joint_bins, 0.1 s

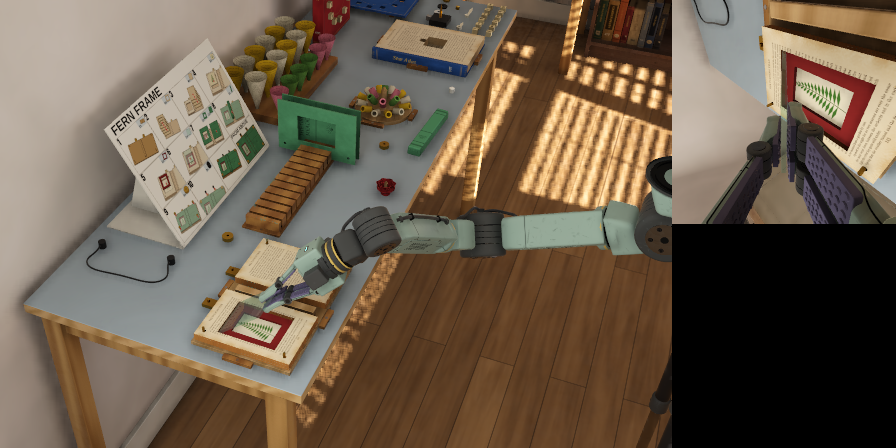R joints 2 65 -53 90 26 -84 -37, 870 376 97, 70 31 -64, -67 0 -74, 4. Torso joints 603. Base. Camera 330 1406 1220, 29 -72 -63, -92 -38 1

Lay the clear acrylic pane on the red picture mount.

128 128 128 128 128 128 128 42 128 128 128 128
